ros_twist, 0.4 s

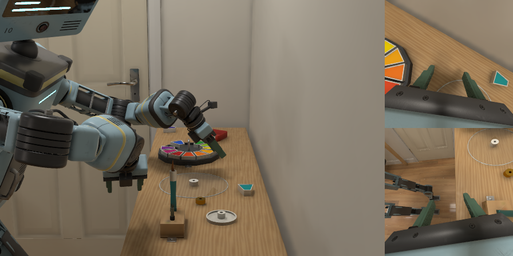R 377 -88 99, -11 63 -77, 98 19 1, 68. L 640 285 84, 56 19 -80, 31 -95 -1, 68. Base. Camera 574 -1438 621, -1 97 -26, 100 1 0

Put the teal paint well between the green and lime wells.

right_twist: {linear: {x: 0.000, y: 0.000, z: 0.000}, angular: {x: 0.00, y: 0.00, z: 0.00}}
right_gripper: {position: 0.068}
left_twist: {linear: {x: 0.118, y: -0.250, z: -0.018}, angular: {x: 0.05, y: -0.18, z: -0.43}}
left_gripper: {position: 0.068}
cmd_vel: {linear: {x: 0.000, y: 0.000}, angular: {z: 0.000}}
